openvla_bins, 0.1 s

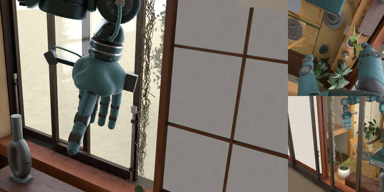R -110 65 632, -26 92 28, 13 -26 96, 126, tips 0 -76 145, 35 74 147, 12 74 147, -12 74 147, -35 74 147. Camera 1416, 5 -95 -32

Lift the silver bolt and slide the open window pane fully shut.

126 135 144 129 114 130 255 128 128 128 128 128 128 128 128 128 128 128 128 128 128 128
